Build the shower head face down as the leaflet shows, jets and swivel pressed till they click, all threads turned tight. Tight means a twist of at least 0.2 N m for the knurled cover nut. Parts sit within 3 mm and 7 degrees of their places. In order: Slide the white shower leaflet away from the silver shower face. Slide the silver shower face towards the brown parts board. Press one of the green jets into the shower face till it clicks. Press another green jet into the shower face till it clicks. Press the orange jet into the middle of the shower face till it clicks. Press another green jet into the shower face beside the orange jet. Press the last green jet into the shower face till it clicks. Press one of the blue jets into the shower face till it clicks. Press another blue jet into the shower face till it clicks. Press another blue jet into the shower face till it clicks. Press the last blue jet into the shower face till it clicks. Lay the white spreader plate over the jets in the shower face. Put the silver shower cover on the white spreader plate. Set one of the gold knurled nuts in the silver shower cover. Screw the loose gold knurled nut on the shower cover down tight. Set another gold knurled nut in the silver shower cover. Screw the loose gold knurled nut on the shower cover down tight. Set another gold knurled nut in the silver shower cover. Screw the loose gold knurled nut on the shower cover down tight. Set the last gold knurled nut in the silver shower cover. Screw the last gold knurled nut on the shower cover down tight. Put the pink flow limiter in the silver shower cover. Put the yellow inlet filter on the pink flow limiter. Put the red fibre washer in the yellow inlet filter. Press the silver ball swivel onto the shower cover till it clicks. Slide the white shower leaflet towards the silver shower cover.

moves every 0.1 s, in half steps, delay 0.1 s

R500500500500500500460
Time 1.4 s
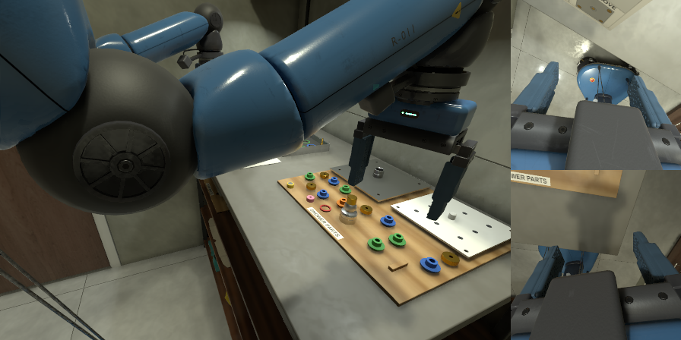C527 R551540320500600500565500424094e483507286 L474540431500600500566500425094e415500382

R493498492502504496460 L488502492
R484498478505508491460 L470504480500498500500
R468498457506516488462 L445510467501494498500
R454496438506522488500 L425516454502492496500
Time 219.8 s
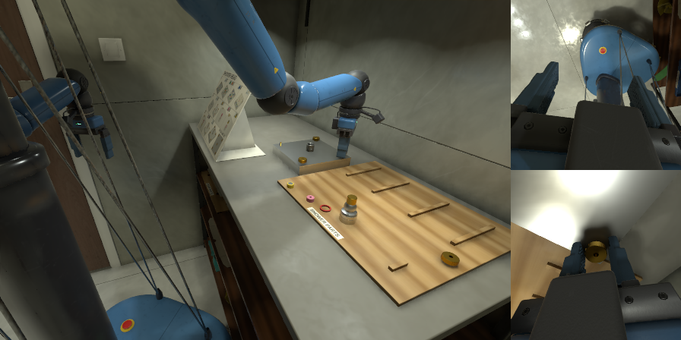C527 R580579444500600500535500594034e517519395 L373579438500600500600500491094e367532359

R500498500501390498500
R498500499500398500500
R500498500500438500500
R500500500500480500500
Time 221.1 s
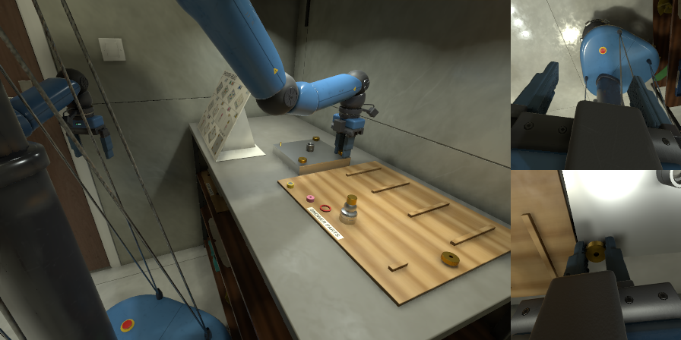C527 R580579444500600500457500590026e517519395 L373579438500600500600500491094e367532359

R500500500500546500500
R500500500500588500500
R500500500500606500500
R500500500500608500500
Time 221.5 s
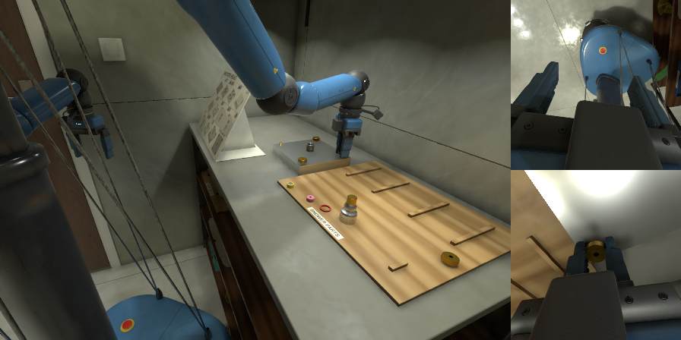C527 R580579444500600500501500600026e517519395 L373579438500600500600500491094e367532359

R500500500500608500500
R500500500500608500500
R500500500500608500500
R500500500500610500500
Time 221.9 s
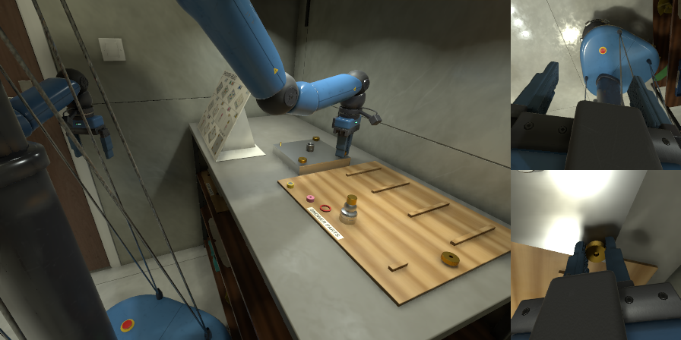C527 R580579444500600500574500567026e517519395 L373579438500600500600500491094e367532359

R500500500500610500500
R500500500500608500500
R500500500500608500500
R500498500500610500500
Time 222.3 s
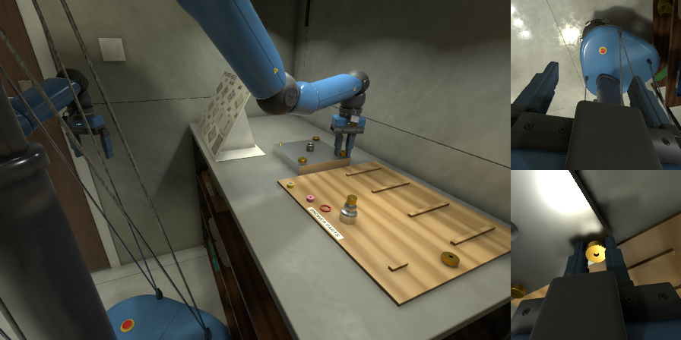C527 R580579444500600500599500489026e517519395 L373579438500600500600500491094e367532359

R500498500500608500500
R500498500500608500500
R500498500500610500500
R500498500500610500500
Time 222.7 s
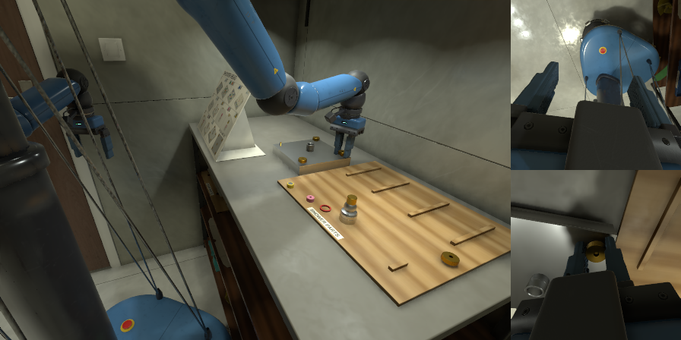C527 R580579444500600500559500419026e517519395 L373579438500600500600500491094e367532359

R500498500500608500500
R500498500500608500500
R500498500500608500500
R500498500500610500500
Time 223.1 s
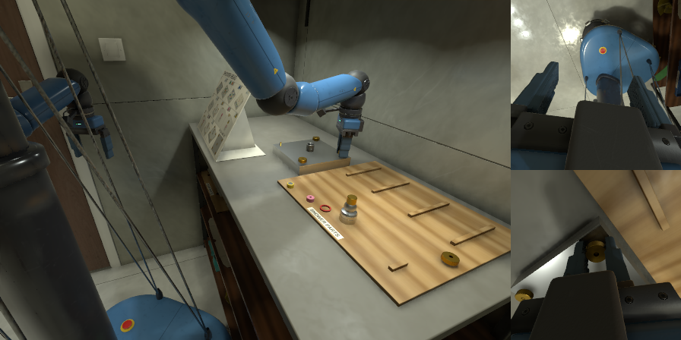C527 R580579444500600500470500405026e517519395 L373579438500600500600500491094e367532359

R500498500500610500500
R500498500500608500500
R500498500500608500500
R500498500500610500500
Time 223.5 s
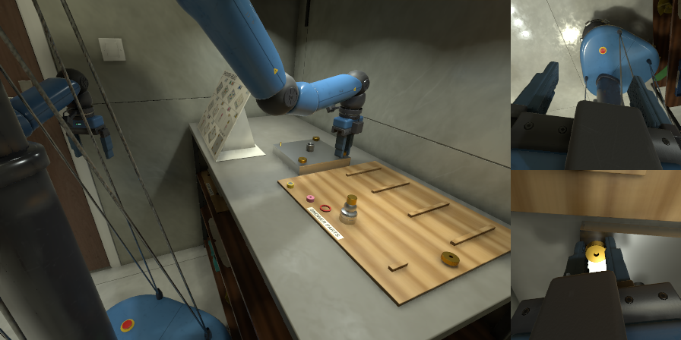C527 R580579444500600500414500449026e517519395 L373579438500600500600500491094e367532359

R500498500500608500500
R500498500500608500500
R500498500500610500500
R500498500500602500510
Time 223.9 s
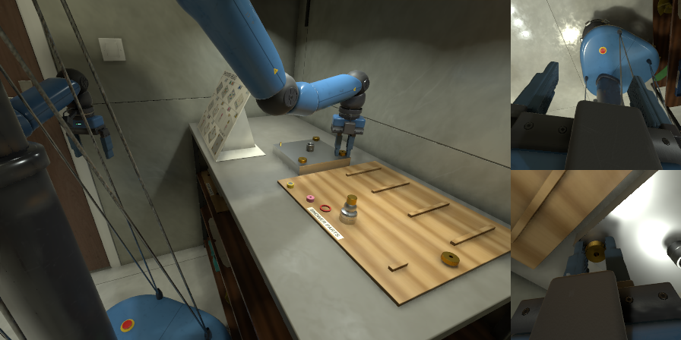C527 R580579444500600500405500530026e517519395 L373579438500600500600500491094e367532359

R500498500500562500508
R500498500500522500500
hold
R498500499500492500500
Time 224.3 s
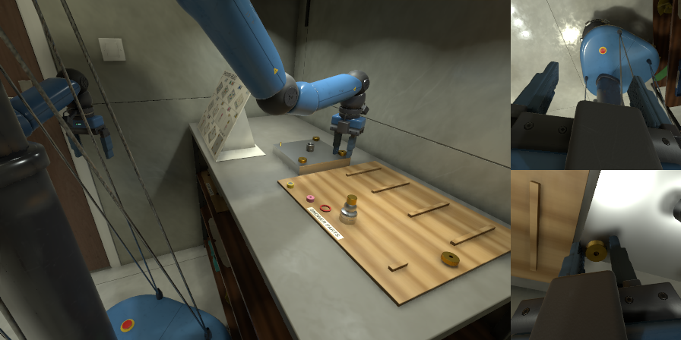C527 R580579444500600500423500564035e517519395 L373579438500600500600500491094e367532359

R498500499500452500500
R500500500500412500500
R500500500500394500500
R500500500500392500500
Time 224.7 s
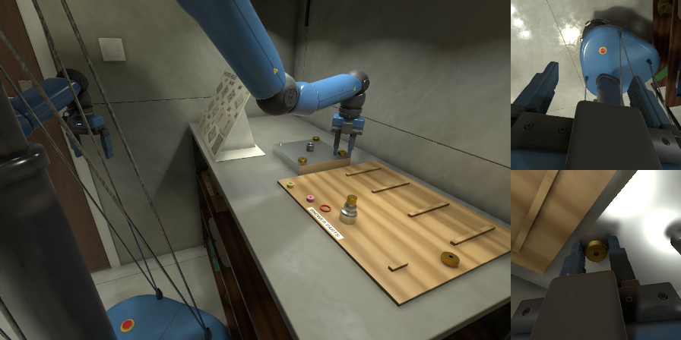C527 R580579444500600500403500524034e517519395 L373579438500600500600500491094e367532359

R498498499500392500500
R500498500500392500500
R500500500500392500500
R500500500500390500500
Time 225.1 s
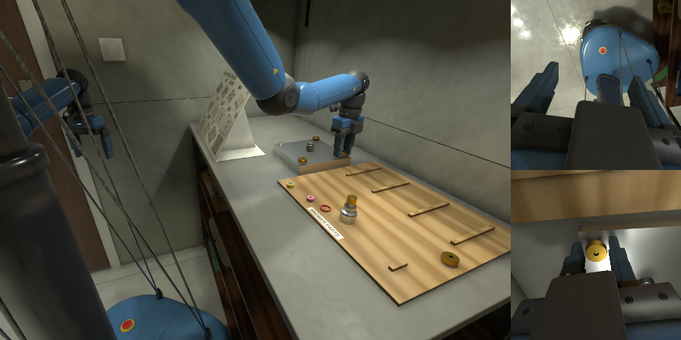C527 R580579444500600500423500436034e516519395 L373579438500600500600500491094e367532359

R500500500500390500500
R500500500500392500500
R500498500500392500500
R500498500500392500500
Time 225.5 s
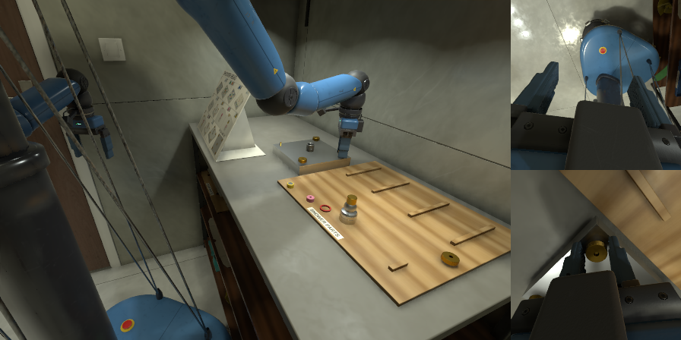C527 R580579444500600500496500400034e517519395 L373579438500600500600500491094e367532359

R500500500500392500500
R498500499500392500500
R498498499500390500500
R500500500500390500500
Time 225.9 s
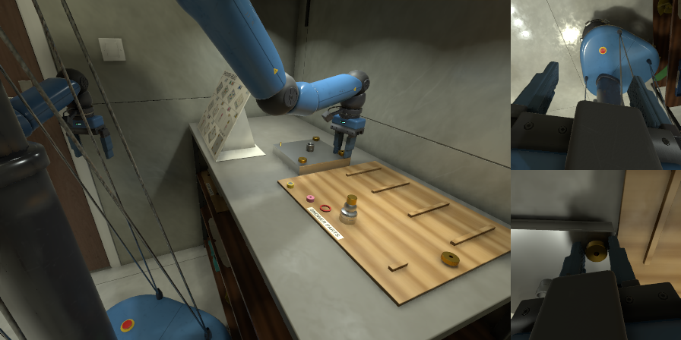C527 R580579444500600500564500423034e517519395 L373579438500600500600500491094e367532359

R500500500500392500500
R500500500500392500500
R500500500500392500500
R500498500500392500500
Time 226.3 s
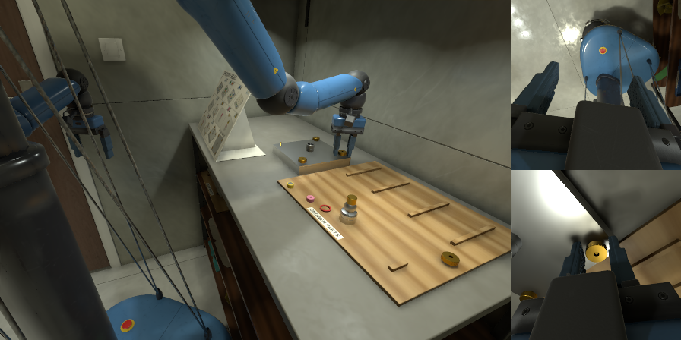C527 R580579444499600500600501496034e517519395 L373579438500600500600500491094e367532359

R500498500501392498500
R500500500501392498500
R498500499500390500500
R500498500500390500500
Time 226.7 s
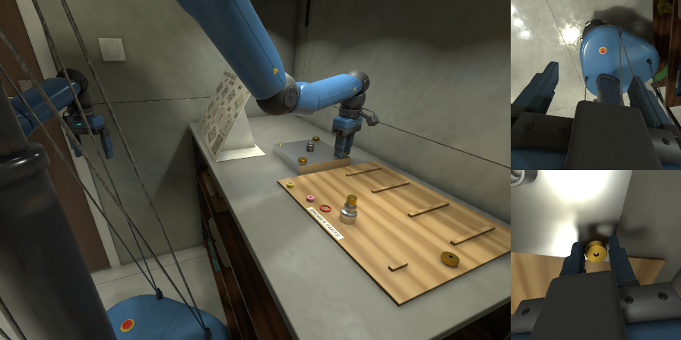C527 R580579444500600500562500578034e517519395 L373579438500600500600500491094e367532359

R500500500500392500500
R500500500500392500500
R500500500500392500500
R500500500500400500500
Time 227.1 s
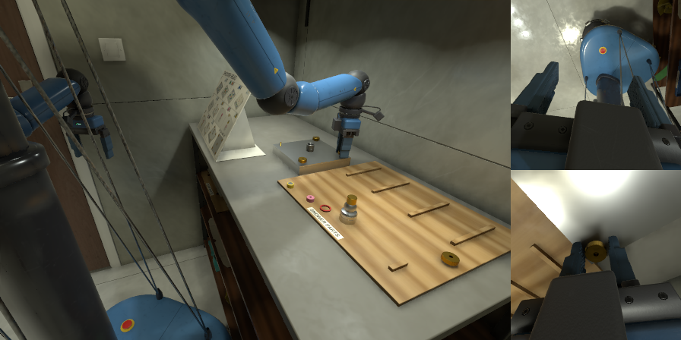C527 R580579444500600500494500600034e517519395 L373579438500600500600500491094e367532359

R500498500500438500500
R500498500501478498500
hold
hold
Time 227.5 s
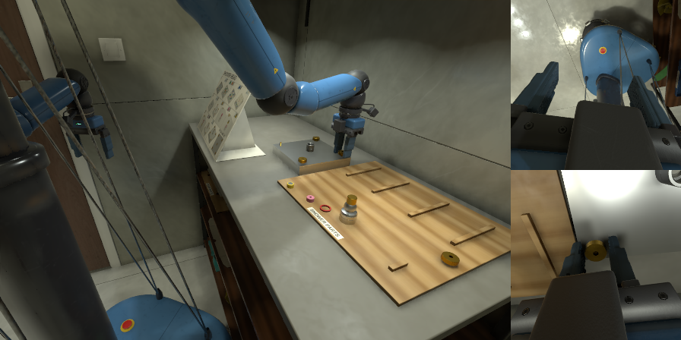C527 R580579444500600500457500590034e517519395 L373579438500600500600500491094e367532359

R500500500500500500466
hold
hold
hold
hold
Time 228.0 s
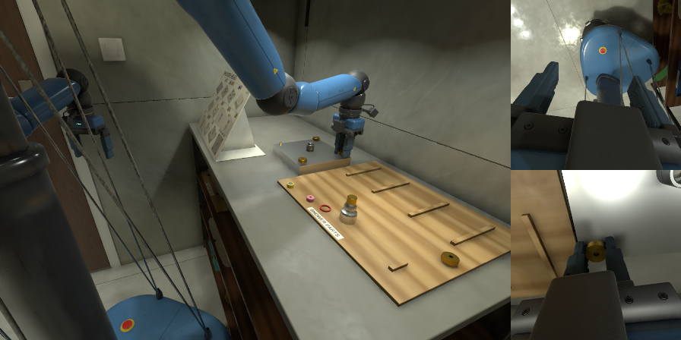C527 R580579444500600500457500590026e517519395 L373579438500600500600500491094e367532359

hold
R500498500500508500500
R500498500500548500500
R500498500500588500500
R500498500500604500500
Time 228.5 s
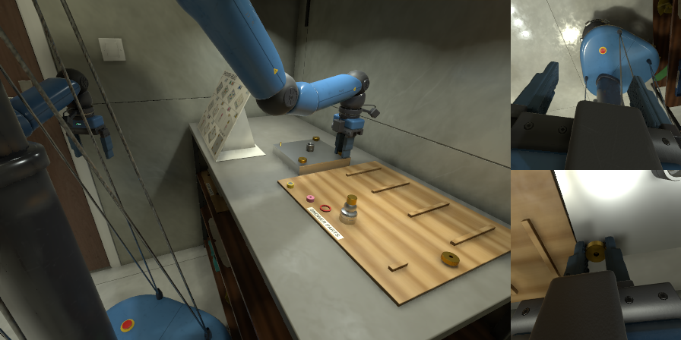C527 R580579444500600500472500596026e517519395 L373579438500600500600500491094e367532359

R500498500500608500500
R500498500500608500500
R500498500500608500500
R500498500500610500500
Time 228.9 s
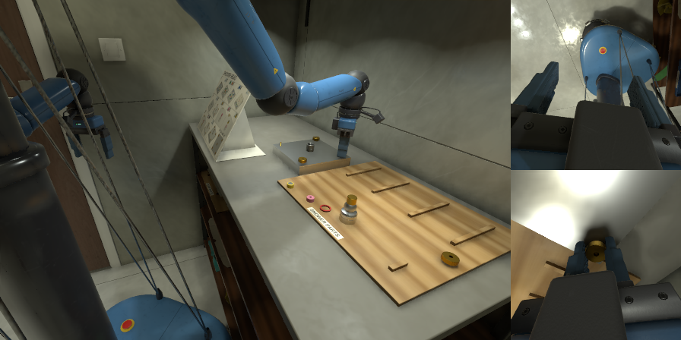C527 R580579444500600500551500586026e517519395 L373579438500600500600500491094e367532359

R500498500500610500500
R500498500500608500500
R500498500500608500500
R500498500500608500500
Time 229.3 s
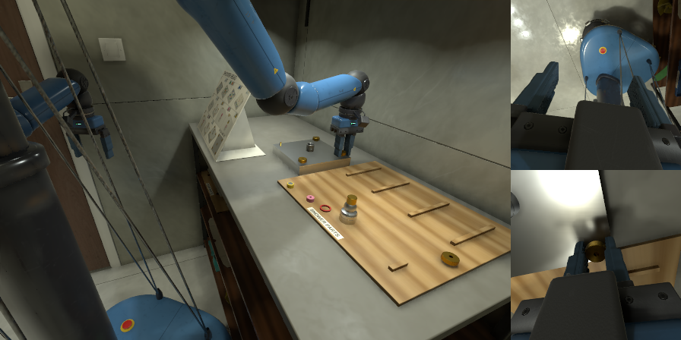C527 R580579444500600500600500510026e517519395 L373579438500600500600500491094e367532359

R500498500500610500500
R500498500500610500500
R500498500500608500500
R500498500500608500500
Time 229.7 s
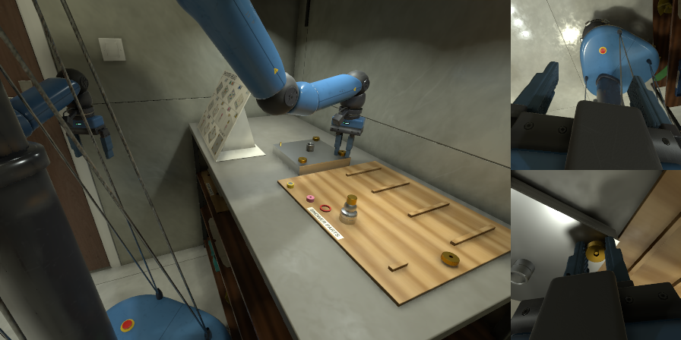C527 R580579444500600500581500441026e517519395 L373579438500600500600500491094e367532359

R500498500500608500500
R500498500500608500500
R500498500500610500500
R500498500500610500500
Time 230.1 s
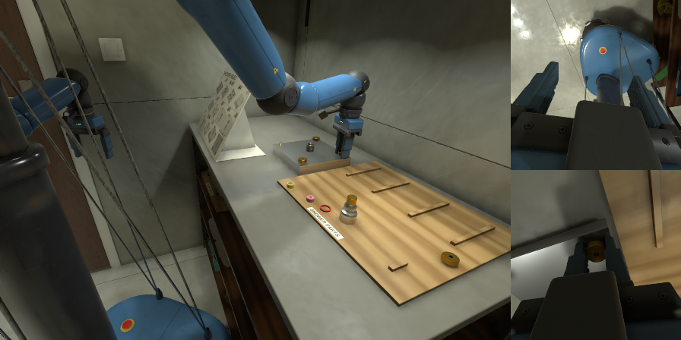C527 R580579444500600500511500401026e517519395 L373579438500600500600500491094e367532359

R500498500500608500500
R500498500500608500500
R500498500500608500500
R500496500500610500500
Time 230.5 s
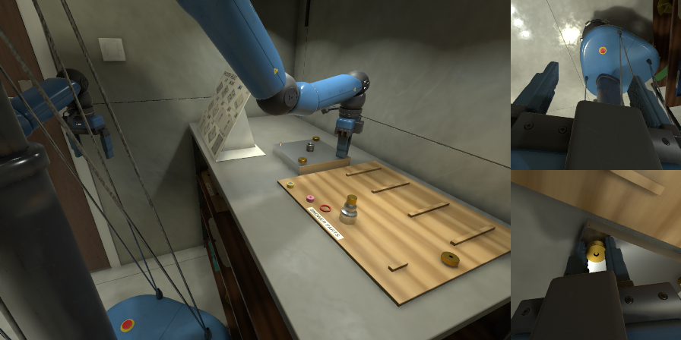C527 R580579444500600500433500425026e517519395 L373579438500600500600500491094e367532359

R500496500500610500500
R500496500500608500500
R500496500500608500500
R500496500500608500500
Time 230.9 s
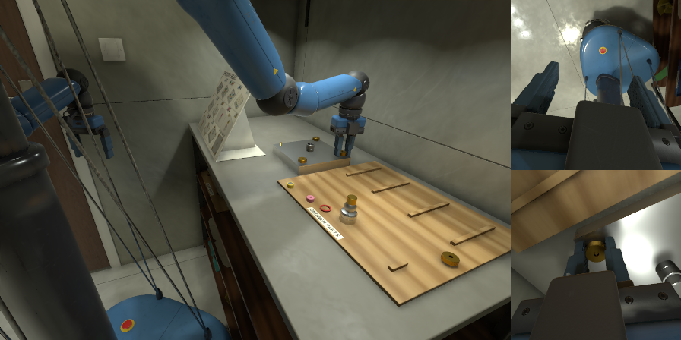C527 R580579444500600500400500499026e516519395 L373579438500600500600500491094e367532359

R500496500500602500510
R500496500500564500509
hold
hold
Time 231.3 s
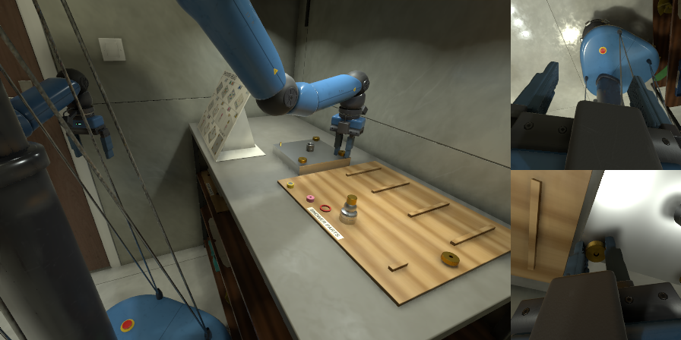C527 R580579444500600500422500563030e516519395 L373579438500600500600500491094e367532359

R498500499499492502500
R498502499499454502500
R498502499500412500500
R498500499500394500500
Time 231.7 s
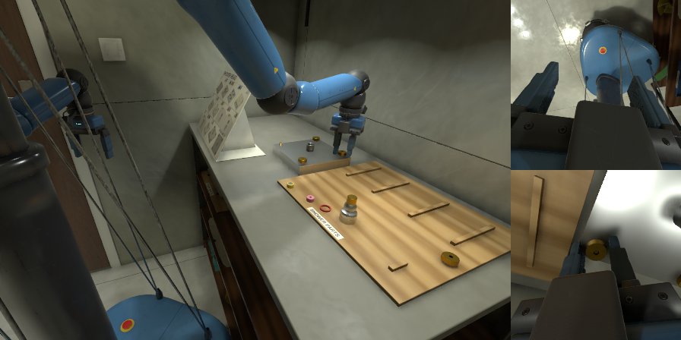C527 R580578444500600500414500551035e517519395 L373579438500600500600500491094e367532359

R500498500500392500500
R500498500500392500500
R500500500500392500500
R500500500500392500500
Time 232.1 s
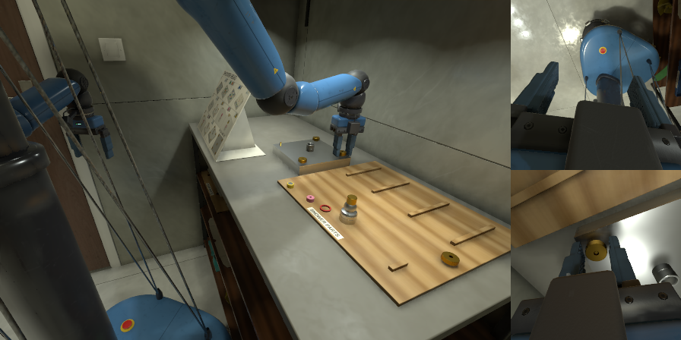C527 R580578444500600500404500472035e517519395 L373579438500600500600500491094e367532359

R500500500500390500500
R500500500500390500500
R500500500500392500500
R498500499500392500500
